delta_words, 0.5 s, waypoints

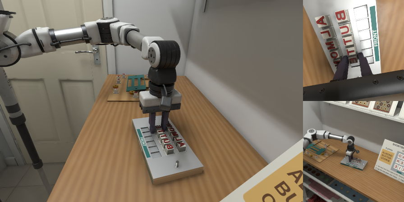R 35 293 391, 1 100 0, -95 1 -30, 26. Base. Camera 329, 2 45 89, 100 -5 0

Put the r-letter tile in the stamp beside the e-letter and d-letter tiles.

R up 25 close 3
